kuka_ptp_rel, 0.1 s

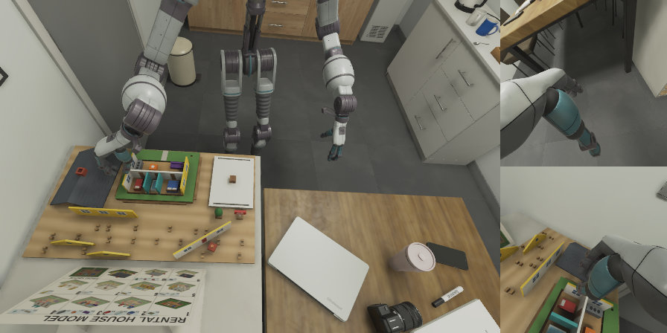R joints 5 30 11 118 -11 -109 91, 467 -571 898, 17 -9 -98, -17 -98 6, 16, tips 21 39 153, 34 76 154, 9 76 154. L joints -25 28 6 109 29 -46 6, 304 391 620, -14 -9 -99, -99 -3 15, 119, tips 22 14 152, 30 -130 154, 6 -130 154. Torso joints 556. Base. Camera 964 -267 1661, -49 17 -85, 20 98 8

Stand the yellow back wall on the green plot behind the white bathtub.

R: PTP_REL {A1 0.44, A2 1.45, A3 0.63, A4 -1.33, A5 5.16, A6 1.66, A7 -4.09}
R: GRIP(16.7)
L: PTP_REL {A1 -0.02, A2 0.01, A3 -0.05, A4 -0.14, A5 0.05, A6 0.03, A7 -0.04}
